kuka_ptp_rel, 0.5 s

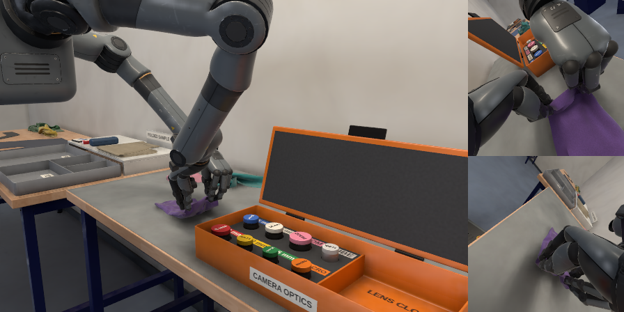R joints 64 66 -116 119 25 -8 18, 396 -100 58, 14 0 -99, 4 100 1, 0, tips 16 37 124, 24 51 125, 6 51 125, -14 43 56. L joints 80 19 -122 64 -8 29 88, 488 -104 58, -10 0 -99, 6 100 -1, 0, tips 16 -34 124, 24 -48 124, 6 -47 124, -14 -43 56. Torso joints 821. Camera -159 -885 397, 67 71 -21, 73 -68 0

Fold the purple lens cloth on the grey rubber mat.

R: PTP_REL {A1 1.02, A2 -2.89, A3 2.20, A4 0.87, A5 1.84, A6 -3.46, A7 2.80}
L: PTP_REL {A1 0.45, A2 5.67, A3 1.11, A4 4.47, A5 -1.52, A6 0.90, A7 -2.81}
